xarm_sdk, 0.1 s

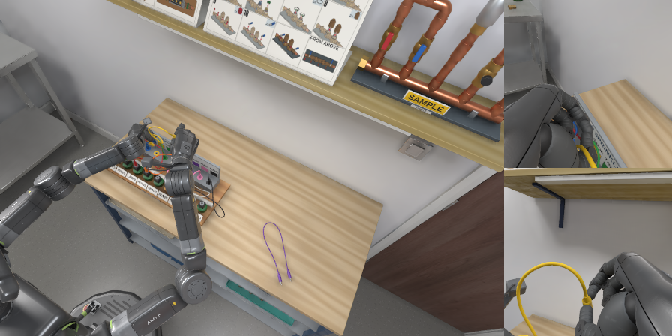R 673 -66 1255, 42 67 -61, 81 3 59, 2, tips 17 34 107, 18 56 109, 6 45 62, -11 43 56, -22 42 51. L 744 129 1068, 66 -14 -73, -21 -98 0, 0, tips 16 -41 106, 20 -50 108, 7 -45 62, -10 -43 56, -22 -42 51. Base. Camera 205 -531 2035, 53 20 -83, 49 -87 10
right.set_servo_cartesian([673.3, -65.5, 1255.3, 136.0, -31.9, 119.3])
right.set_gripper_position(17)
right.move_thumb(17.4, 33.8, 106.6)
right.move_index(18.4, 56.1, 108.6)
right.move_middle(6.5, 45.2, 62.3)
right.move_ring(-10.5, 43.0, 55.6)
right.move_little(-22.1, 41.7, 50.7)
left.set_servo_cartesian([743.5, 128.7, 1067.8, 179.7, -42.7, -11.7])
left.set_gripper_position(0)
left.move_thumb(16.2, -40.9, 105.6)
left.move_index(19.7, -49.8, 107.7)
left.move_middle(6.7, -44.9, 62.1)
left.move_ring(-9.9, -42.6, 55.9)
left.move_little(-22.2, -42.1, 51.0)
base.move(0.0, 0.0, 0.0)

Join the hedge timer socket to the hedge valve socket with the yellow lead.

right.set_servo_cartesian([672.8, -63.9, 1305.1, 128.0, -26.2, 122.7])
right.set_gripper_position(0)
right.move_thumb(19.4, 44.8, 101.6)
right.move_index(21.4, 42.1, 98.6)
right.move_middle(6.5, 44.4, 63.0)
right.move_ring(-10.3, 42.5, 55.7)
right.move_little(-21.5, 41.3, 51.2)
left.set_servo_cartesian([721.2, 98.5, 1072.6, 179.7, -42.7, -21.2])
left.move_thumb(19.2, -52.4, 99.1)
left.move_index(21.7, -38.0, 99.6)
left.move_middle(6.7, -44.7, 62.7)
left.move_ring(-9.9, -42.5, 55.9)
left.move_little(-21.8, -41.6, 51.2)
base.move(0.1, 0.0, 0.0)
